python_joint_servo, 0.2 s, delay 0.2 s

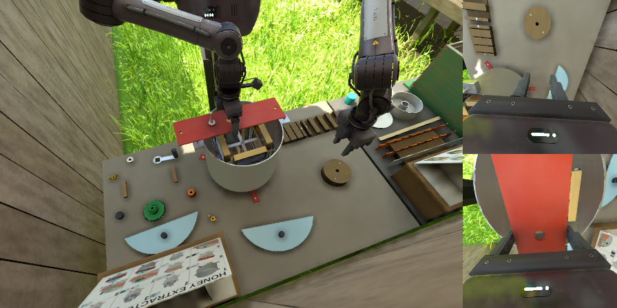R joints 109 15 -112 101 -70 14 76, 440 -20 327, -1 0 -100, 99 16 -1, 99. L joints 108 33 -128 65 -70 25 41, 604 315 323, 0 0 -100, 99 16 0, 39. Torso joints 812. Base. Camera 957 -88 945, -52 7 -85, 16 99 -1
right.servo_j([1.895, 0.255, -1.949, 1.767, -1.226, 0.251, 1.332])
right.gripper.move(0.099)
left.servo_j([1.888, 0.577, -2.241, 1.137, -1.227, 0.441, 0.711])
left.gripper.move(0.039)
torso.move(0.812)
base.move(0.000, 0.000, 0.000)

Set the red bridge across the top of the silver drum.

right.servo_j([1.844, 0.116, -1.943, 1.668, -1.204, 0.236, 1.377])
right.gripper.move(0.089)
left.servo_j([1.888, 0.577, -2.240, 1.141, -1.227, 0.439, 0.714])
torso.move(0.813)
